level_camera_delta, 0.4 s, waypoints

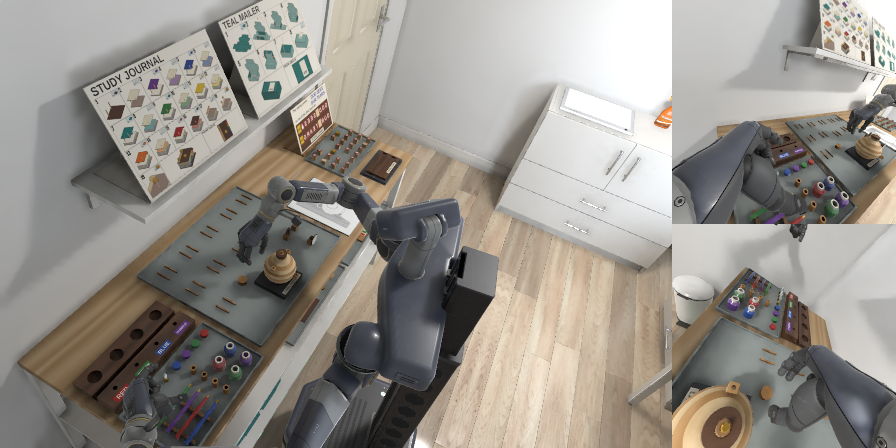R -79 1178 994, 1 100 0, -67 1 -74, 44, tips 15 18 124, 24 76 126, 6 77 125, -10 40 66, -21 39 59. L -222 1075 508, 40 63 66, 78 14 -61, 59, tips 15 3 124, 15 -97 126, 6 -44 74, -10 -41 66, -21 -40 59. Base. Camera 1321, 11 70 70, 99 -15 0

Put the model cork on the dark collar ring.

R465591493500501502499t500500500i500500500m500500500r500500500l500500500 L500500500500500500501t500501500m500500500r500500500l500500500 B500500500
